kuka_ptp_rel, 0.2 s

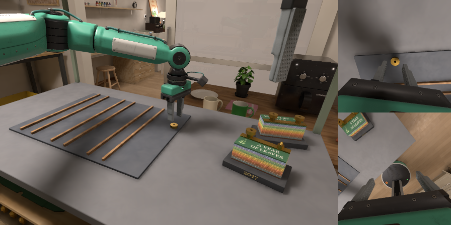R joints 118 27 -90 102 -63 96 -103, 497 -59 334, 0 0 -100, 0 -100 0, 110. L joints 94 57 -103 86 93 -80 -41, 640 419 61, 0 -1 -100, -94 -35 0, 41. Torso joints 620. Base. Camera 269 -131 387, 48 76 -43, 86 -51 4

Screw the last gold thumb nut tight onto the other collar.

L: PTP_REL {A1 -1.58, A2 -0.47, A3 -0.23, A4 -0.46, A5 -0.85, A6 1.21, A7 1.17}
